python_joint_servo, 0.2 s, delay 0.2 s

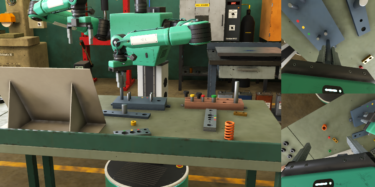R joints 112 38 -88 112 -68 98 -104, 482 -133 308, 0 0 -100, 0 100 0, 110. L joints 95 32 -98 118 90 -84 -34, 470 83 104, 1 1 -100, 86 -50 1, 16. Torso joints 633. Base. Camera 1781 804 474, -87 -41 -27, -42 91 -2
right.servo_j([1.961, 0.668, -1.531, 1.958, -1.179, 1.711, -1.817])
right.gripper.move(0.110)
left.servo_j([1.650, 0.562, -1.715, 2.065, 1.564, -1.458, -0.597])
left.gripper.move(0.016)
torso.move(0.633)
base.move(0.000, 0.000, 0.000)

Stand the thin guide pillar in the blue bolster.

right.servo_j([1.958, 0.666, -1.533, 1.950, -1.181, 1.712, -1.823])
left.servo_j([1.617, 0.558, -1.754, 2.055, 1.517, -1.420, -0.598])
left.gripper.move(0.000)
